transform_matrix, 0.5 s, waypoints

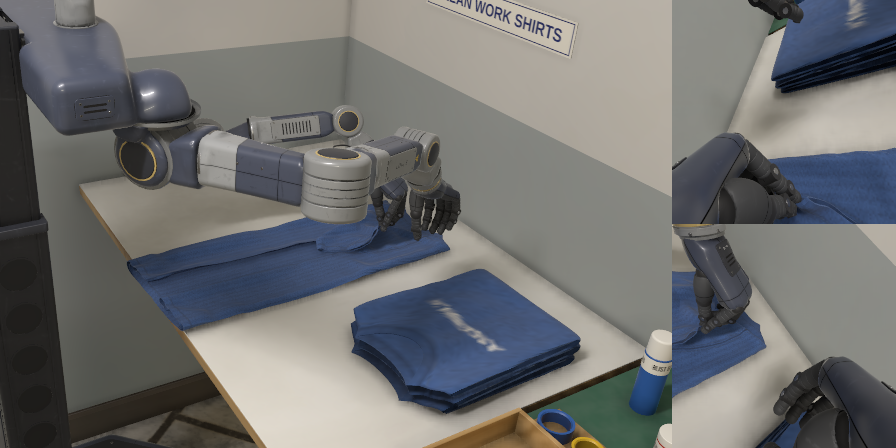R 587 -260 963, 0 0 -100, 91 42 0, 26, tips 15 27 124, 21 67 125, 4 67 125, -13 68 121, -28 70 110. L 636 -73 871, -1 2 -100, -56 83 2, 0, tips 13 -46 125, 22 -51 126, 2 -49 126, -12 -46 122, -28 -49 110. Base. Camera -320 -1288 1692, 50 73 -47, 84 -53 7
right matrix: -0.424 0.906 -0.002 0.587 0.906 0.424 0.001 -0.260 0.002 -0.001 -1.000 0.963; gripper: 0.026; thumb: 0.015 0.027 0.124; index: 0.021 0.067 0.125; middle: 0.004 0.067 0.125; ring: -0.013 0.068 0.121; little: -0.028 0.070 0.110
left matrix: -0.828 -0.561 -0.011 0.636 -0.561 0.828 0.016 -0.073 0.000 0.019 -1.000 0.871; gripper: 0.000; thumb: 0.013 -0.046 0.125; index: 0.022 -0.051 0.126; middle: 0.002 -0.049 0.126; ring: -0.012 -0.046 0.122; little: -0.028 -0.049 0.110
base: 0.000 0.000 0.000

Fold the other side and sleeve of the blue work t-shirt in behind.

right matrix: -0.424 0.906 -0.002 0.587 0.906 0.424 0.002 -0.259 0.002 -0.001 -1.000 0.963; thumb: 0.015 0.026 0.124; index: 0.021 0.068 0.126; middle: 0.004 0.068 0.125; little: -0.028 0.070 0.109
left matrix: -0.820 -0.571 -0.028 0.647 -0.572 0.820 0.037 -0.088 0.001 0.047 -0.999 0.851; thumb: 0.021 -0.087 0.102; index: 0.019 -0.027 0.114; middle: 0.006 -0.037 0.119
